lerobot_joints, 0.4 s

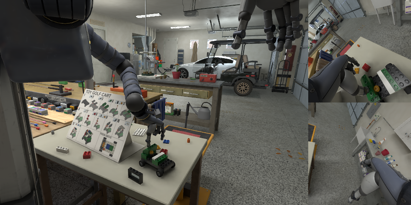R joints -2 116 12 130 87 -55 53, 442 -316 484, 0 0 -100, 100 0 0, 96, tips 15 -12 123, 21 106 124, 4 106 125, -13 107 122, -28 104 102. L joints 56 23 -112 109 16 -94 127, 388 76 90, 0 1 -100, -92 -40 0, 49, tips 15 -3 124, 15 -90 125, 7 -44 74, -10 -41 65, -21 -40 59. Torso joints 924. Base. Camera 83 -595 458, 39 89 -25, 92 -40 1
{"right_j1.pos": -2.1, "right_j2.pos": 115.7, "right_j3.pos": 12.3, "right_j4.pos": 130.3, "right_j5.pos": 86.8, "right_j6.pos": -54.9, "right_j7.pos": 52.9, "right_grip.pos": 100, "right_thumb_x.pos": 14.9, "right_thumb_y.pos": -12.0, "right_thumb_z.pos": 123.1, "right_index_x.pos": 21.1, "right_index_y.pos": 105.6, "right_index_z.pos": 124.2, "right_middle_x.pos": 3.9, "right_middle_y.pos": 106.3, "right_middle_z.pos": 125.3, "right_ring_x.pos": -12.6, "right_ring_y.pos": 106.7, "right_ring_z.pos": 121.6, "right_little_x.pos": -28.2, "right_little_y.pos": 104.3, "right_little_z.pos": 102.2, "left_j1.pos": 55.9, "left_j2.pos": 22.7, "left_j3.pos": -112.0, "left_j4.pos": 109.4, "left_j5.pos": 16.1, "left_j6.pos": -94.4, "left_j7.pos": 127.4, "left_grip.pos": 51, "left_thumb_x.pos": 14.8, "left_thumb_y.pos": -2.9, "left_thumb_z.pos": 124.1, "left_index_x.pos": 15.0, "left_index_y.pos": -90.4, "left_index_z.pos": 125.3, "left_middle_x.pos": 6.5, "left_middle_y.pos": -43.8, "left_middle_z.pos": 74.2, "left_ring_x.pos": -10.3, "left_ring_y.pos": -40.8, "left_ring_z.pos": 65.4, "left_little_x.pos": -21.4, "left_little_y.pos": -39.6, "left_little_z.pos": 59.1, "t1.pos": 924.5, "forward.pos": 0.0, "left.pos": 0.0, "turn_left.pos": 0.0}

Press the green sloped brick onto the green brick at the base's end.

{"right_j1.pos": -2.1, "right_j2.pos": 115.7, "right_j3.pos": 12.3, "right_j4.pos": 130.3, "right_j5.pos": 86.8, "right_j6.pos": -54.9, "right_j7.pos": 52.9, "right_grip.pos": 100, "right_thumb_x.pos": 14.9, "right_thumb_y.pos": -12.0, "right_thumb_z.pos": 123.1, "right_index_x.pos": 21.1, "right_index_y.pos": 105.6, "right_index_z.pos": 124.3, "right_middle_x.pos": 3.9, "right_middle_y.pos": 106.3, "right_middle_z.pos": 125.3, "right_ring_x.pos": -12.6, "right_ring_y.pos": 106.7, "right_ring_z.pos": 121.6, "right_little_x.pos": -28.2, "right_little_y.pos": 104.3, "right_little_z.pos": 102.2, "left_j1.pos": 54.9, "left_j2.pos": 22.5, "left_j3.pos": -112.3, "left_j4.pos": 107.9, "left_j5.pos": 15.1, "left_j6.pos": -93.4, "left_j7.pos": 127.6, "left_grip.pos": 51, "left_thumb_x.pos": 14.8, "left_thumb_y.pos": -2.9, "left_thumb_z.pos": 124.1, "left_index_x.pos": 14.9, "left_index_y.pos": -90.3, "left_index_z.pos": 125.3, "left_middle_x.pos": 6.5, "left_middle_y.pos": -43.9, "left_middle_z.pos": 74.3, "left_ring_x.pos": -10.3, "left_ring_y.pos": -40.8, "left_ring_z.pos": 65.2, "left_little_x.pos": -21.7, "left_little_y.pos": -39.6, "left_little_z.pos": 58.4, "t1.pos": 924.4, "forward.pos": 0.0, "left.pos": 0.0, "turn_left.pos": 0.0}
